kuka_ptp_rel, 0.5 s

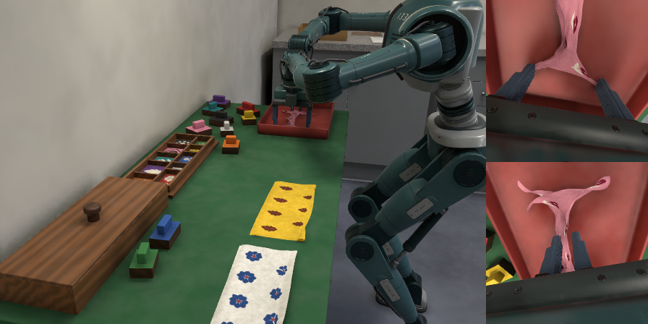R joints 89 19 -98 99 -93 81 162, 418 -20 45, 0 1 -100, -99 -14 0, 17. L joints 73 34 -84 107 75 -90 -18, 414 104 19, 0 -1 -100, -100 1 0, 93. Torso joints 313. Base. Camera 218 1477 490, 23 -89 -40, -97 -25 0

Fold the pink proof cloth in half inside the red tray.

R: PTP_REL {A1 -1.93, A2 -2.33, A3 -0.82, A4 -4.22, A5 -0.99, A6 -1.20, A7 -1.63}
R: GRIP(11.5)
L: GRIP(93.8)
